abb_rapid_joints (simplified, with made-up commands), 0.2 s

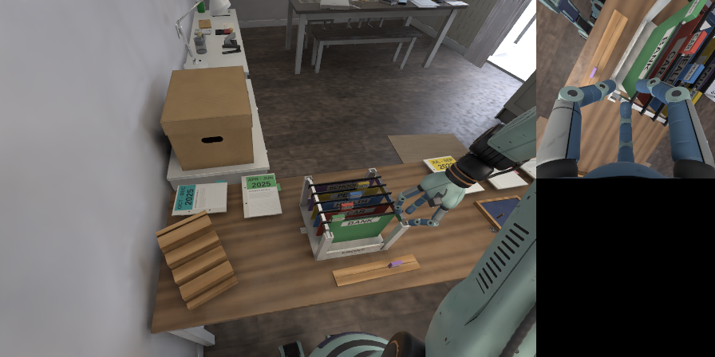R joints 45 23 110 21 59 -62, 313 -240 985, -1 34 -94, 100 4 0, 32, tips 0 -24 147, 21 12 147, -21 13 146. Torso joints 291. Base. Camera 47 198 1538, 63 -10 -77, -16 -99 0
MoveAbsJ [45.2,22.9,110.1,21.4,59.3,-61.8], v10, fine, tool0;
g_MoveTo 32.3;
Set_thumb [0.0,-24.0,146.6];
Set_index [21.0,12.0,146.7];
Set_middle [-20.8,12.5,146.5];
Set_torso [291.4];
Set_base [0.0,0.0,0.0];

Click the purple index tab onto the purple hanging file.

MoveAbsJ [49.1,24.8,113.8,20.9,55.0,-66.9], v300, fine, tool0;
g_MoveTo 32.2;
Set_thumb [0.0,-24.1,146.6];
Set_index [20.7,12.2,146.7];
Set_middle [-21.0,12.5,146.4];
Set_base [-0.1,0.0,0.0];
